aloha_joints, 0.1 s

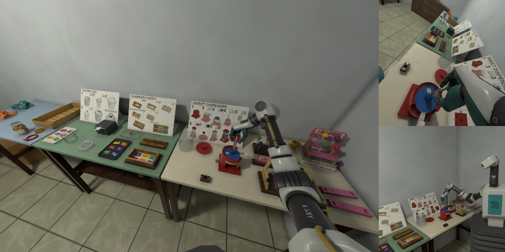R joints 43 42 78 71 -102 -44, 519 -423 203, -6 6 -100, 65 76 0, 13, tips 15 27 124, 15 67 126, 6 43 74, -10 40 66, -21 39 59. Torso joints 364. Base. Camera 90 -30 681, 78 -22 -59, -27 -96 0
[0.742, 0.737, 1.364, 1.234, -1.775, -0.769, 0.14, 0.015, 0.027, 0.124, 0.015, 0.067, 0.126, 0.006, 0.043, 0.074, -0.010, 0.040, 0.066, -0.021, 0.039, 0.059, 0.364, 0.000, 0.000, 0.000]

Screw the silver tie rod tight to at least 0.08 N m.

[0.729, 0.741, 1.386, 1.226, -1.763, -0.738, 0.07, 0.015, 0.031, 0.124, 0.016, 0.061, 0.126, 0.006, 0.043, 0.074, -0.010, 0.041, 0.066, -0.021, 0.039, 0.059, 0.364, 0.000, 0.000, 0.000]
